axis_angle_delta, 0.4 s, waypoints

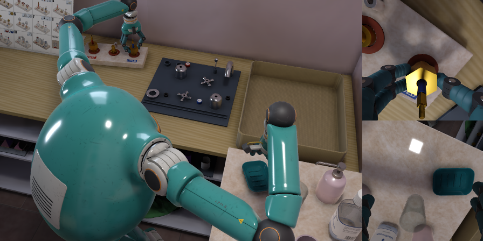R 303 -382 254, 0 1 -100, 50 87 0, 126, tips 0 -75 146, 12 74 147, -12 74 147. L 505 561 70, 1 -1 -100, 95 -30 1, 30, tips 0 23 144, 12 -23 146, -12 -24 146. Base. Camera -335 -725 1187, 46 51 -73, 75 -66 1

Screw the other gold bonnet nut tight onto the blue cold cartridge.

right position: 0.0 0.0 0.0; thumb: 0.0 0.0 0.0; index: 0.0 0.0 0.0; middle: 0.0 0.0 0.0
left position: -0.1 -0.1 -0.2; rotation: -0.01 0.04 -1.00 6.6; gripper: 1.3; thumb: 0.0 -3.1 -1.5; index: 0.0 2.4 -0.9; middle: 0.0 2.6 -1.0
base: 0.0 0.0 0.0
